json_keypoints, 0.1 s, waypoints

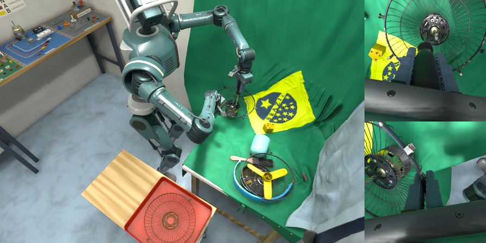R 397 -40 847, 27 30 -91, -62 -67 -41, 5. L 490 27 988, 0 -1 -100, -49 87 -1, 29. Base. Camera 328 -888 1820, -11 61 -78, 99 14 -4
{"right": {"points": [364.1, -75.9, 957.1, 404.7, -31.5, 852.5, 389.1, -48.3, 842.3]}, "left": {"points": [489.6, 28.1, 1107.5, 477.7, 48.3, 987.3, 501.8, 5.2, 987.8]}, "base": [0.0, 0.0, 0.000]}

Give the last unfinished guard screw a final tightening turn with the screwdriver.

{"right": {"points": [362.8, -76.2, 957.2, 402.1, -33.3, 851.8, 389.7, -46.7, 843.7]}, "left": {"points": [479.8, 26.6, 1109.5, 470.1, 27.4, 989.5, 489.6, 23.3, 989.6]}, "base": [0.3, -0.1, 0.000]}
